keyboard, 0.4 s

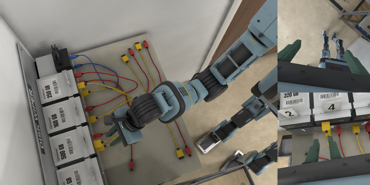R -90 885 173, -54 81 -25, -42 0 91, 23. L 472 645 -75, 0 100 0, -66 0 75, 110. Camera 1030, 0 93 36, 100 0 0

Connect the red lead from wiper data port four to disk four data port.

R> d25 f18 s20 i1 q25
